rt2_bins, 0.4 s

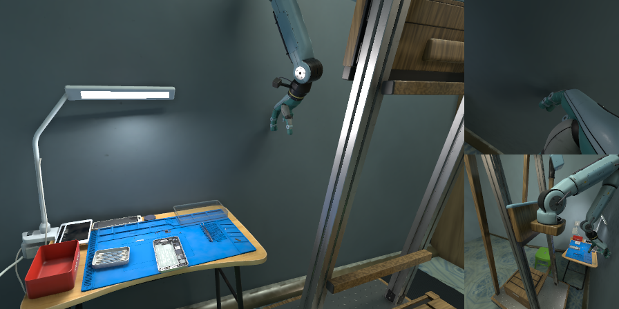R 513 142 309, 0 0 -100, 100 2 0, 91, tips 15 -7 124, 24 96 126, 6 101 125, -10 40 67, -21 39 59. Camera -378 722 451, 90 -38 -23, -39 -92 1

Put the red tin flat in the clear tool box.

0 110 183 135 131 125 163 99 128 139 128 128 117 128 128 117 128 128 128 128 128 128 128
